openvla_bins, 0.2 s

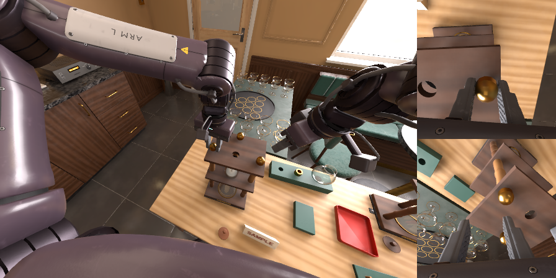R 211 18 389, -13 38 91, -92 31 -26, 40. L 17 25 483, 0 66 75, -90 -33 29, 26. Base. Head 11 49. Camera 745, 0 -65 -76

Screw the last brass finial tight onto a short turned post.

128 128 128 128 128 128 92 128 129 129 128 128 128 0 128 128 128 128 128
